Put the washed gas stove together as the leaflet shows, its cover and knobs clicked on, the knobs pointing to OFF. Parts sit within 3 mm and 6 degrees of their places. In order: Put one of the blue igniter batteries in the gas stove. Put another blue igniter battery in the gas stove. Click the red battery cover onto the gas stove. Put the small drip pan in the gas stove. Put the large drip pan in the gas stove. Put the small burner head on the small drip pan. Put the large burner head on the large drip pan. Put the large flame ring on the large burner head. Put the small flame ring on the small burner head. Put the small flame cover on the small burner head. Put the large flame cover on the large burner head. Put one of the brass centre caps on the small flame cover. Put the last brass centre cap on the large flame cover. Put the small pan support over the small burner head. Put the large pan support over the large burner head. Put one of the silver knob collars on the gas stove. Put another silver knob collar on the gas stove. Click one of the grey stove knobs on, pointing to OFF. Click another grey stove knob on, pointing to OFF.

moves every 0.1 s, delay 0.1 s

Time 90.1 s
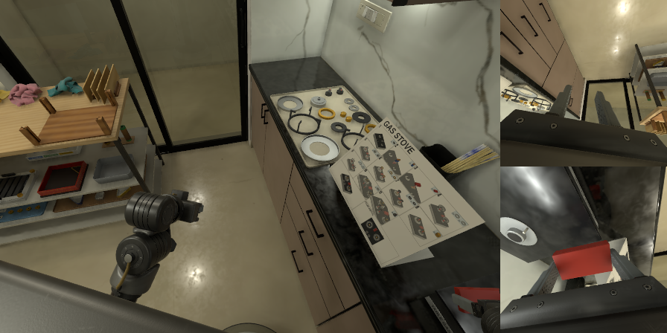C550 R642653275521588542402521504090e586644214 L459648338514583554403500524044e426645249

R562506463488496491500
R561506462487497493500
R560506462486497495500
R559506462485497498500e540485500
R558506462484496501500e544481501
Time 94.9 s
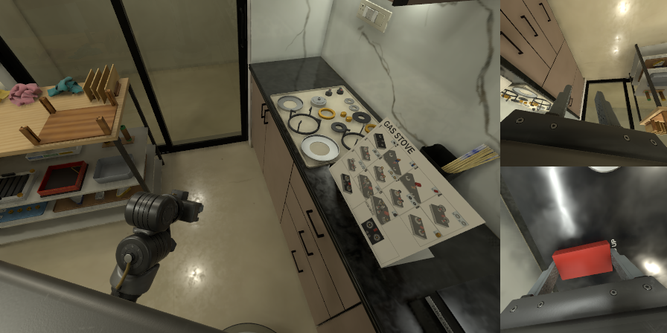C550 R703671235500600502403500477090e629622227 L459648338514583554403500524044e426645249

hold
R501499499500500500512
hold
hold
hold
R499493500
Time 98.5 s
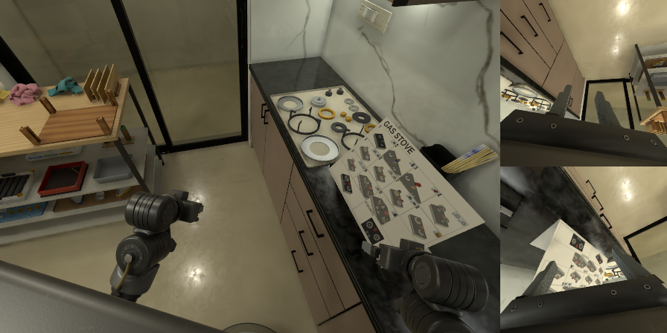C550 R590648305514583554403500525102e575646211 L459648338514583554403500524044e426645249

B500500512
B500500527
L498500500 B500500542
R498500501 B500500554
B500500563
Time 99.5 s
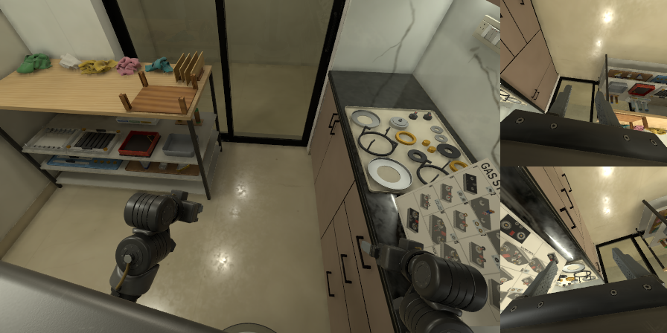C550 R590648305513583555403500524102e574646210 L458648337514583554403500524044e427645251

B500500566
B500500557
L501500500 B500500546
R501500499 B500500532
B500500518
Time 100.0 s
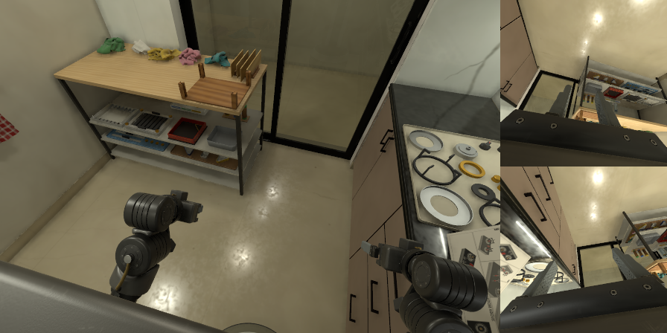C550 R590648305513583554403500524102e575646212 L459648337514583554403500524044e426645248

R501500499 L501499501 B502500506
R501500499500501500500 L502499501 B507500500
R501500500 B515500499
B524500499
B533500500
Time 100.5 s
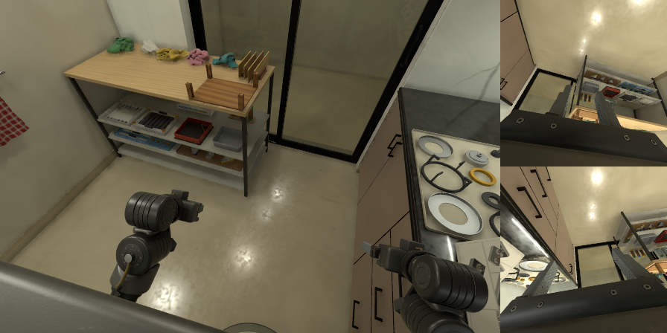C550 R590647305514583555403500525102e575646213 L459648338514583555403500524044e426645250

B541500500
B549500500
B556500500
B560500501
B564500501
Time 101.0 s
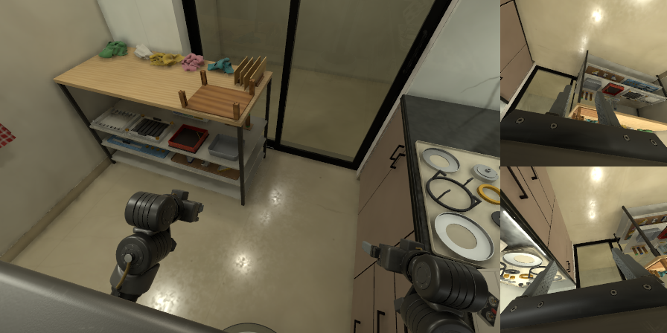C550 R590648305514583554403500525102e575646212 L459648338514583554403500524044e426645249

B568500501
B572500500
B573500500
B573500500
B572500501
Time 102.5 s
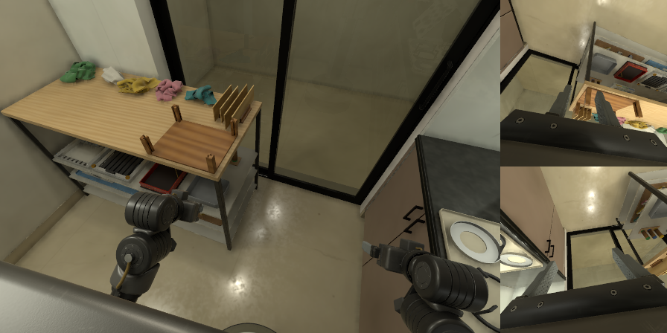C550 R590648304514583554403500525102e575646210 L459648337514583554403500524044e425645248

hold
hold
hold
hold
hold
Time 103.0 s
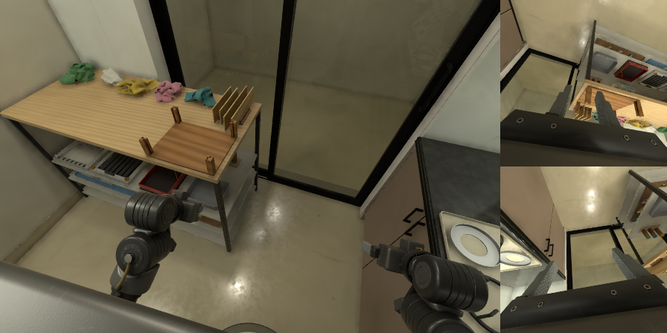C550 R590648305514583554403500525102e575646212 L459648338514583554403500524044e426645249

R517504502499505501460
R536508501498511502460
R552512501498515503460
R561515502497518503460
R566516502497520503460
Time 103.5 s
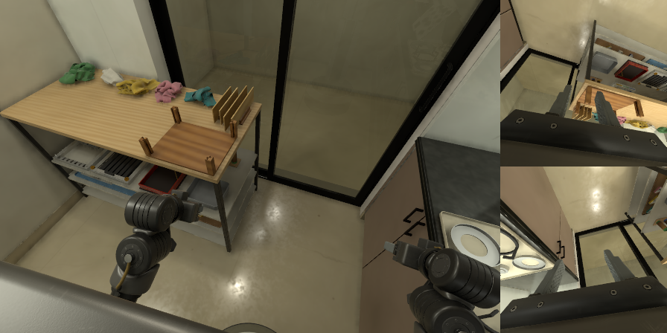C550 R609652306520585549410497543062e576646218 L459648338514583554403500524044e426645249

R568516502496520503460
R568515502496520503462
R568515501497521502500
R568515501497521502500
R568515501497520503500
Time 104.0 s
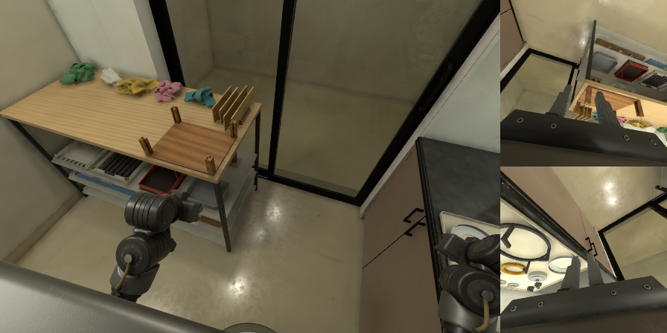C550 R640660307530589536428496569015e584644229 L459648338514583554403500524044e426645249

R568515502497520503500
R567516501496521503500
R566515501496521503500
R565514501497520503500
R559513501498518502500
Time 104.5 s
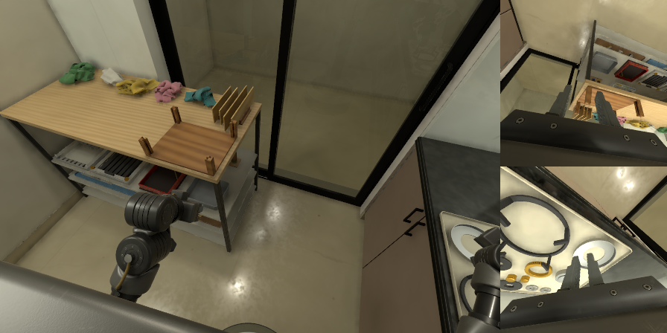C550 R674668308533592518458498591015e601636244 L459648338514583554403500524044e426645249

R550511501498515502500
R541508501498512501500
R531505500498510501500
R517503500
R507500500
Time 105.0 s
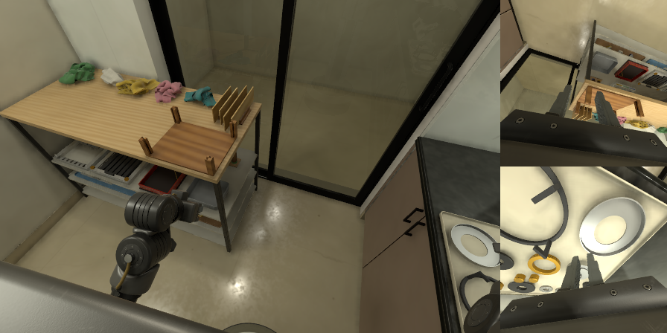C550 R696673308533594507480500598015e615622259 L459648338514583554403500524044e426645249

hold
hold
hold
hold
R499513500
R499525500
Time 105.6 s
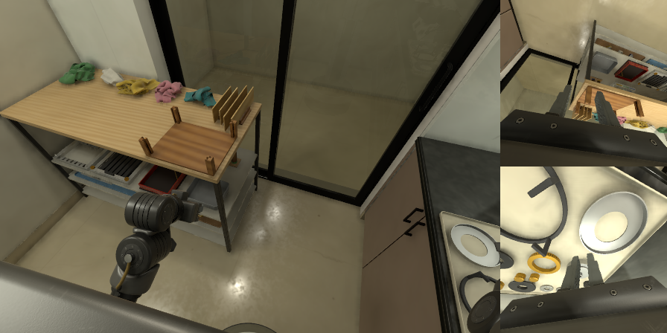C550 R696673308533594507480500598015e616621260 L459648338514583554403500524044e426645249

R499531499
R500527500
R500522500
R500516500
R500510500
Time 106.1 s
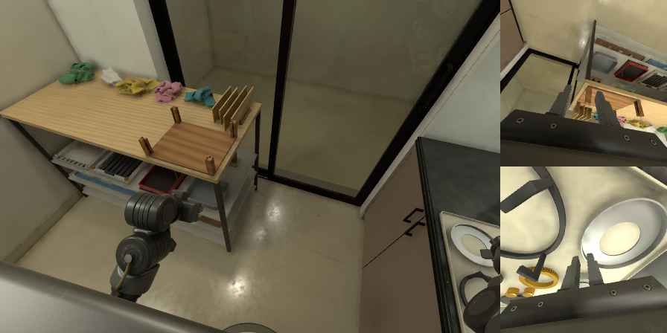C550 R696686308533594507480500598015e616620262 L459648338514583554403500524044e426645249

R499507500
hold
R500502500500500500485
hold
hold
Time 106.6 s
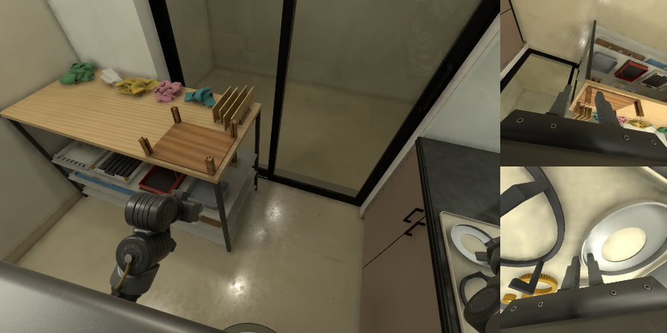C550 R696690308533594507480500598012e616619262 L459648338514583554403500524044e426645249

hold
hold
hold
R500488500
R500475499
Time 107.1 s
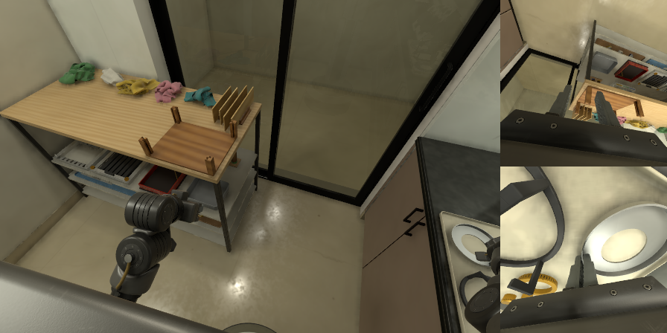C550 R696688308533594506480501598004e616620262 L459648338514583554403500524044e426645249

R498459500501498499500
R493451500501495499500
R476454500502489498500
R458463499503484497500
R443476498503482497500
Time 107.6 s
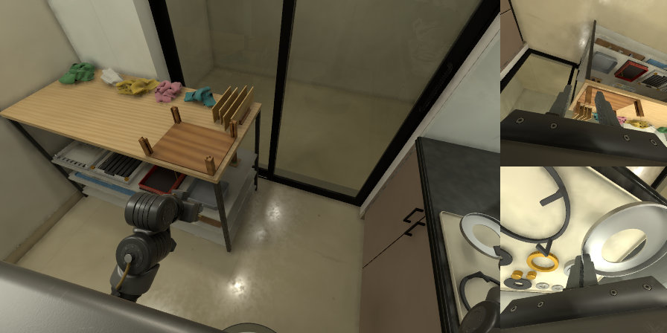C550 R687667308535593514466498594004e610629252 L459648338514583554403500524044e425645249

R438483498503482497500
R436488499503482497500
R435488499503481497500
R435488499503481497500
R436488498503481497500
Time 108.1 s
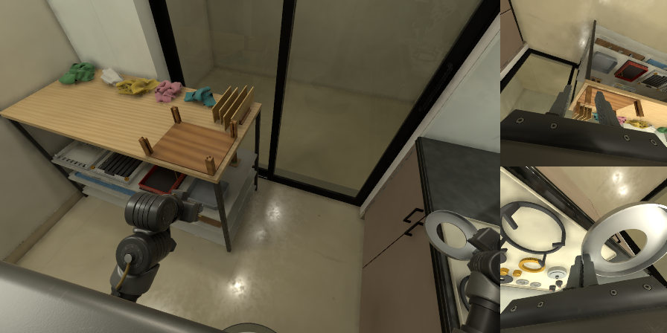C550 R655660307533590530437497578004e592641236 L459648338514583554403500524044e426645249

R436488498503482498500
R434488499503482498500
R434488499503481497500
R435488499503481497500e476505475
R436488498503482498500e480503476
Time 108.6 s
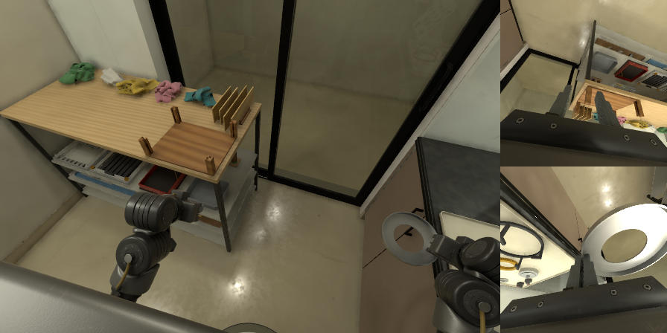C550 R625654306526587543417497556004e580645225 L459648338514583554403500524044e426645249

R438488498503482498500
R444489499503484498500
R450490500503486498500
R460492499502488498500
R469494500502491499500
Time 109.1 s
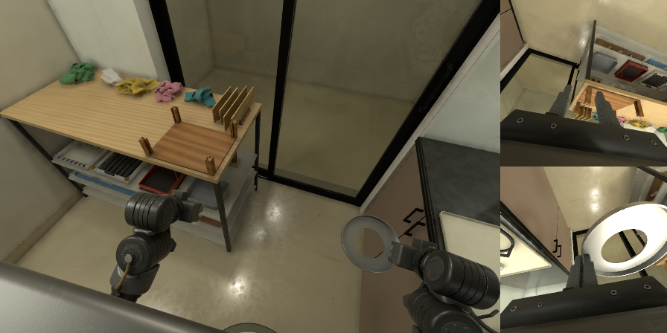C550 R595648305516583553404500529004e574646213 L459648338514583554403500524044e426645249

R482497500501495500500
hold
hold
hold
hold
B500500497
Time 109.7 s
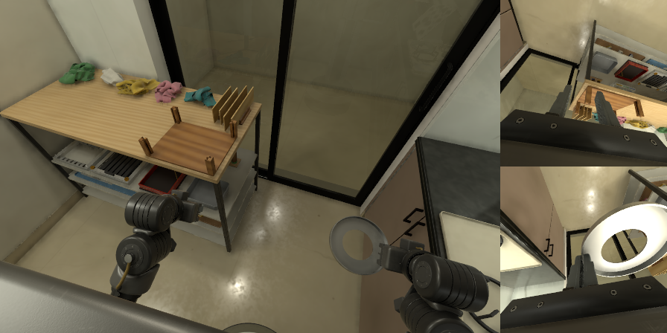C550 R590648305514583554403500525004e572646212 L459648338514583554403500524044e426645249

B500500491
B500500483
B500500475
L501500500 B500500468
B500500462
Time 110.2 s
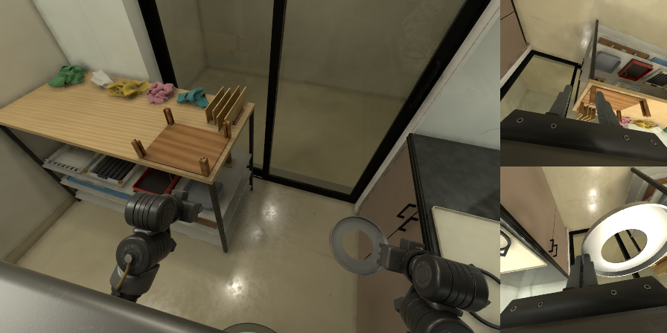C550 R590648305514583554403500525004e573646211 L459648338514583554403500524044e426645250

R500500499 B500500457
B500500450
B500500444
L501499500 B500500438
R501499499 B500500435
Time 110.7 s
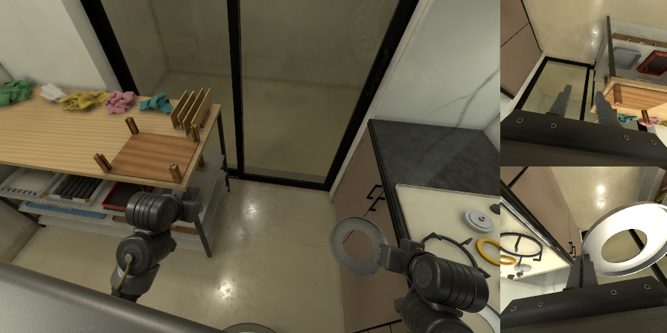C550 R590648305514583554403500525004e572646210 L459648338514583554403500524044e427645250

L501500500 B500500430
B500500426
B500500422
B500500418
B500500416
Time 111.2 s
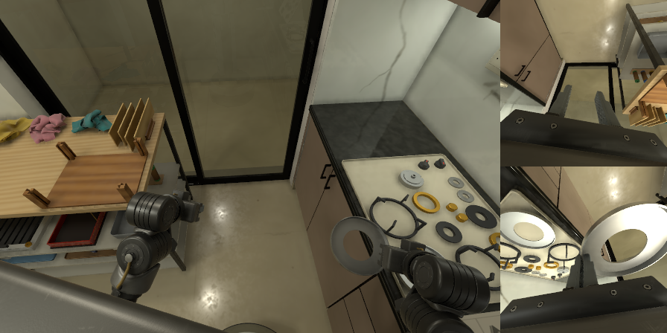C550 R591648305514583554403500525004e572646209 L459648338514583554403500524044e427645251

B500500414
B500500413
B500500412
B500500411
B500500411
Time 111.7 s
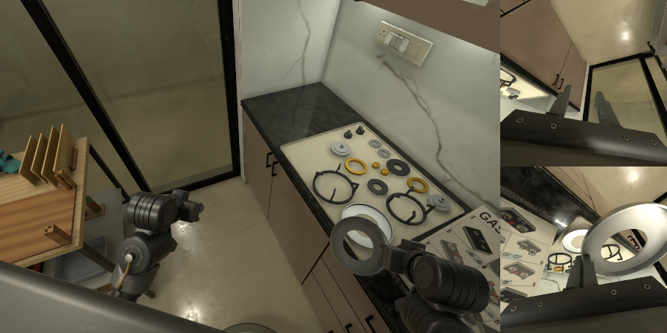C550 R591648305514583554403500525004e572646209 L459648338514583554403500524044e427645251

B500500413
B500500416
B500500418
B500500419
B500500422
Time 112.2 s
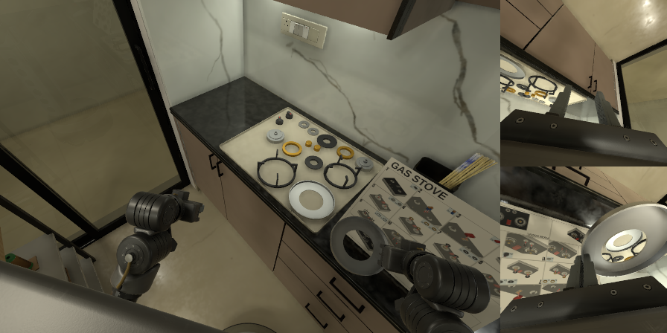C550 R590648305514583554403500525004e572646212 L459648338514583554403500524044e426645249

B500500426
B500500431
B500500435
B500500440
B500500446
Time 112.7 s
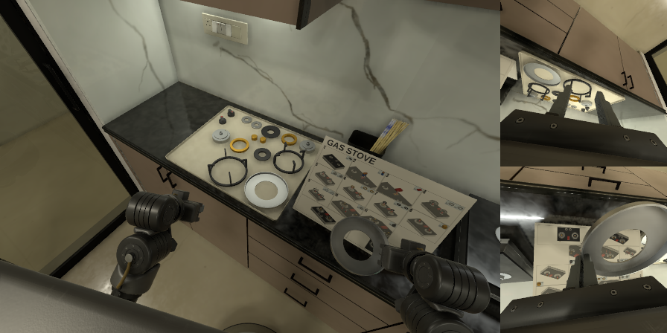C550 R590648305514583554403500525004e572646212 L459648338514583554403500524044e426645249

R499500500 B500500452
B500500458
L499500500 B500500464
R499499501 B500500470
B500500477
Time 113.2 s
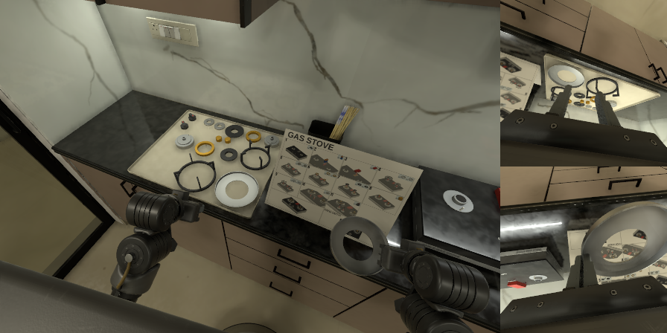C550 R590648305514583554403500525004e572646211 L459648338514583554403500524044e426645250

B500500485
L499500499 B500500492
hold
hold
hold
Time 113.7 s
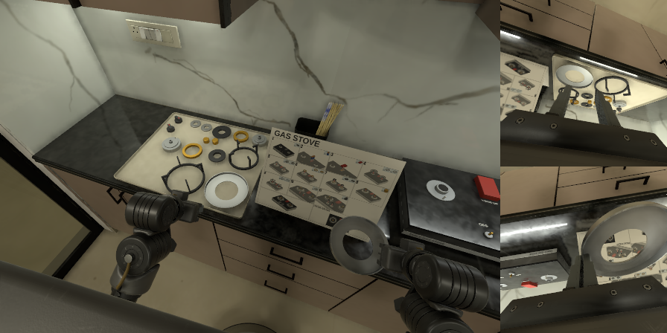C550 R590648305514583554403500525004e572646212 L459648338514583554403500524044e426645249

L499509512495494500471
L498518526490488499500
L498525538485482499500
L498530543483479499500
L497531545482478499500
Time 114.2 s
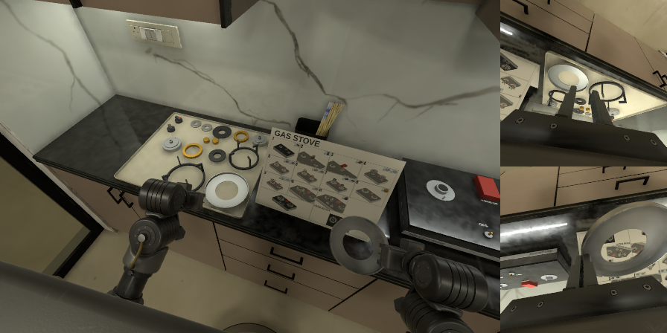C550 R590648305514583554403500525004e573646212 L458656349505590543400503505015e430645267

L498530543482479498500
L499526539484480498500
L499524534485482499500
L500519528488486499500
L500514522491490500500
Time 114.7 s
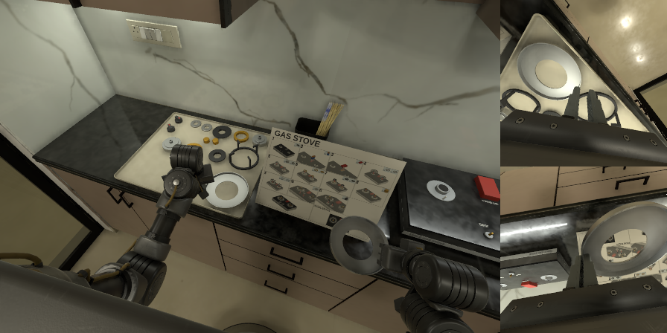C550 R590648305514583554403500525004e572646212 L457671369497599514405502469015e440637292

L499508512496494500500
R500499499 L500502504
L500499499
L501499499
hold
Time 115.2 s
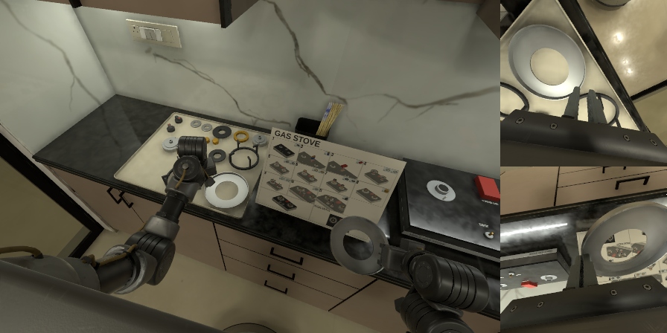C550 R590648305514583554403500525004e573646212 L457674374497600508407500462015e442635296

hold
L500500501
R499500500
L500500500
hold
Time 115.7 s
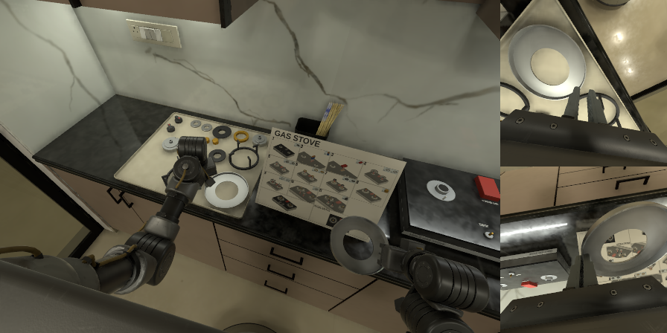C550 R590648305514583554403500525004e573646212 L457674374497600508407500462015e442635296

hold
L500513500
L500525499
L500530498499500500500
L499527499
